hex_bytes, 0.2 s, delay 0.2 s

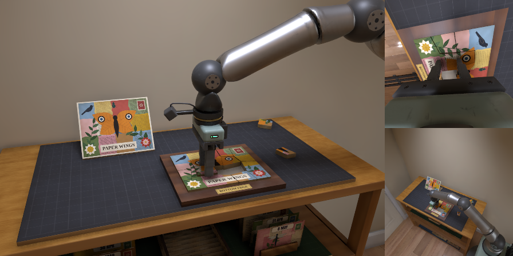R 39 403 694, 0 100 0, -23 0 97, 39. Base. Camera 449, 1 40 92, 100 -1 0

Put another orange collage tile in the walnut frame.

8008007F3800800800821800800800
